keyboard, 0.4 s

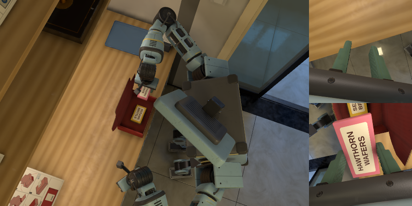R 52 1365 568, 0 100 1, -94 0 33, 54. L -49 1331 95, -38 93 -1, 75 31 59, 33. Base. Camera 1591, 7 94 34, 100 -7 0

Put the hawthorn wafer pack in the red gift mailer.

R> a8 f77 s65 e1 x8
